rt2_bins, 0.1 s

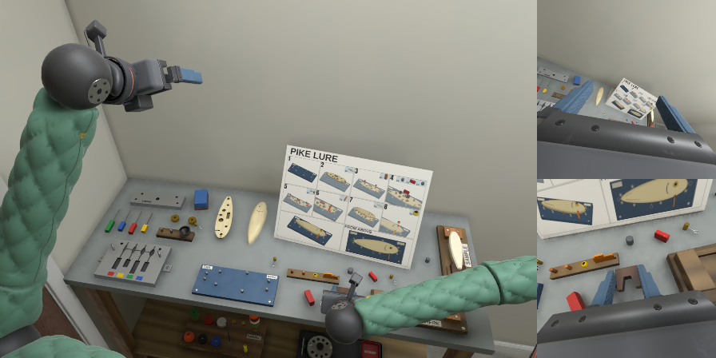R 591 190 875, 79 0 -62, 0 -100 0, 39. L 558 564 1502, 83 -20 -52, 0 -93 36, 110. Base. Camera -59 242 1879, 72 16 -68, 20 -98 -3

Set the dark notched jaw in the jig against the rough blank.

0 128 128 130 128 128 128 188 128 128 128 128 128 128 0 128 128 128
